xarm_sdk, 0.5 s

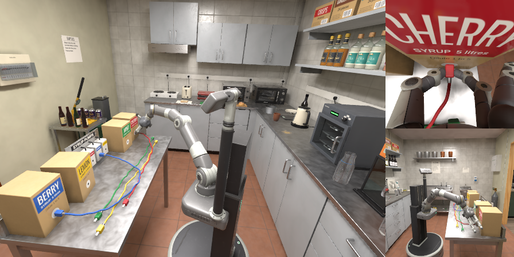R 841 -295 74, 59 12 -80, 24 -97 3, 14, tips 0 -20 174, 30 122 160, 0 17 176, -30 126 155. Base. Camera -215 890 736, 37 -85 -37, -91 -41 4
arm.set_servo_cartesian([841.1, -294.8, 74.4, 177.8, -37.1, 15.5])
arm.set_gripper_position(79)
arm.move_thumb(0.0, -20.1, 174.1)
arm.move_index(30.3, 121.8, 159.5)
arm.move_middle(0.0, 17.4, 176.4)
arm.move_ring(-30.3, 126.2, 155.4)
base.move(0.0, 0.0, 0.0)

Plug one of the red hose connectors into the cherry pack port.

arm.set_servo_cartesian([844.9, -292.8, 73.8, 177.6, -37.5, 15.8])
arm.set_gripper_position(2)
arm.move_thumb(0.0, 13.9, 155.5)
arm.move_index(30.3, 127.0, 154.3)
arm.move_middle(0.0, -32.8, 142.6)
arm.move_ring(-30.3, 126.5, 155.2)
base.move(0.5, 0.0, 0.0)
